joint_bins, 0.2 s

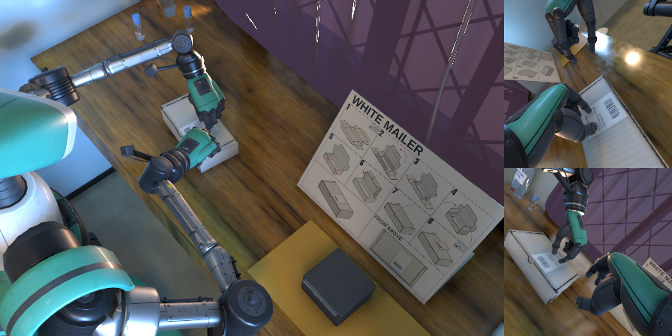R joints 67 28 -82 123 4 -77 71, 471 68 130, 39 12 -91, 84 35 41, 25, tips 15 19 124, 16 74 126, 6 44 74, -10 41 66, -22 39 60. L joints 56 36 -37 78 85 -90 -69, 542 180 76, 0 1 -100, 7 100 1, 9, tips 14 -30 124, 15 -65 126, 6 -43 74, -10 -40 66, -22 -39 59. Torso joints 209. Base. Camera 120 -595 1185, 33 44 -84, 80 -60 0

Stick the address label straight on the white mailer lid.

136 151 135 134 168 156 99 66 128 128 128 128 128 128 128 128 128 128 128 128 128 128 128 123 128 128 129 127 131 125 17 129 128 128 128 129 128 128 128 128 128 128 128 128 128 128 128 128 128 128
